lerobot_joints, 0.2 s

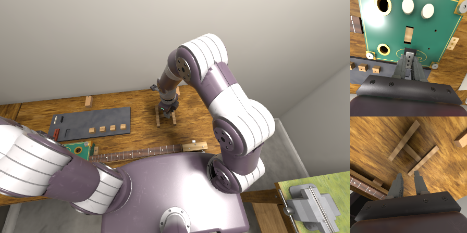R joints -25 23 34 96 0 28 152, 395 -30 108, 0 0 -100, 80 -60 0, 31. L joints 56 25 34 91 0 29 -56, 276 511 104, 0 0 -100, 0 100 0, 19. Torso joints 798. Base. Camera 6 -6 785, 47 -7 -88, -14 -99 0
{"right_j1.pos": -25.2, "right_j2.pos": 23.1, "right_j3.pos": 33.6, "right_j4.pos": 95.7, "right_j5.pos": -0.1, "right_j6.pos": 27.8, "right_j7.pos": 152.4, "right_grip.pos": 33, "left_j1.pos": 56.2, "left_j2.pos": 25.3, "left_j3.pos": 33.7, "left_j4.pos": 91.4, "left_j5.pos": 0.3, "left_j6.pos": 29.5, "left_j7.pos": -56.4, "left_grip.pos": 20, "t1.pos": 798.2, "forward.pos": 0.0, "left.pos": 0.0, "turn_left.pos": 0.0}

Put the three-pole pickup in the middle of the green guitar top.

{"right_j1.pos": -25.2, "right_j2.pos": 23.2, "right_j3.pos": 33.6, "right_j4.pos": 95.6, "right_j5.pos": -0.1, "right_j6.pos": 27.8, "right_j7.pos": 152.4, "right_grip.pos": 33, "left_j1.pos": 60.5, "left_j2.pos": 21.3, "left_j3.pos": 36.0, "left_j4.pos": 96.5, "left_j5.pos": -0.6, "left_j6.pos": 26.6, "left_j7.pos": -59.8, "left_grip.pos": 0, "t1.pos": 798.2, "forward.pos": 0.1, "left.pos": 0.1, "turn_left.pos": 0.0}
